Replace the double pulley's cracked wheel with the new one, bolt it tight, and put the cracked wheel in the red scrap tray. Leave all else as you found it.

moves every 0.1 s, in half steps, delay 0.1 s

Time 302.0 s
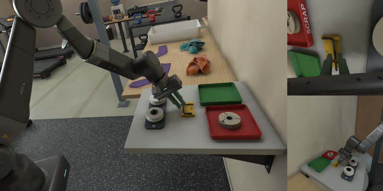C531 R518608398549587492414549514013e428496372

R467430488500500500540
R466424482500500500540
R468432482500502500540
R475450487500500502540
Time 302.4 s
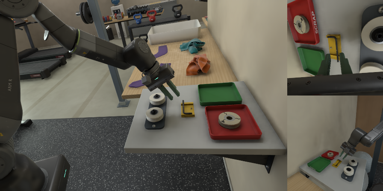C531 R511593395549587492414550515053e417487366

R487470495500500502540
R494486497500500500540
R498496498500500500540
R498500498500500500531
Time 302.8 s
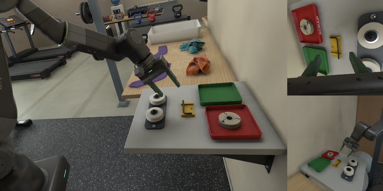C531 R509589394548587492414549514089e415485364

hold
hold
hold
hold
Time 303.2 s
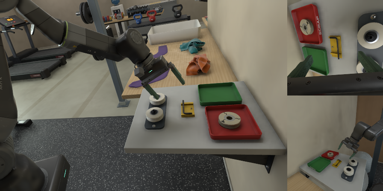C531 R509590394548587492414549514109e415485364

hold
hold
hold
hold
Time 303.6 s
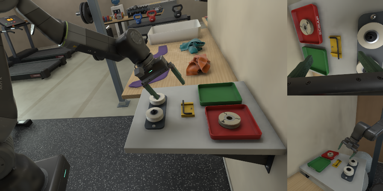C531 R509590394548587492414549514109e415485364

hold
hold
hold
hold
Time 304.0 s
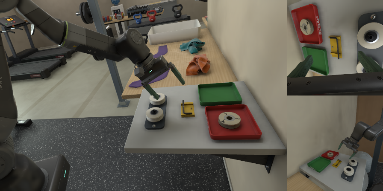C531 R509590394548587492414549514109e415485364

done
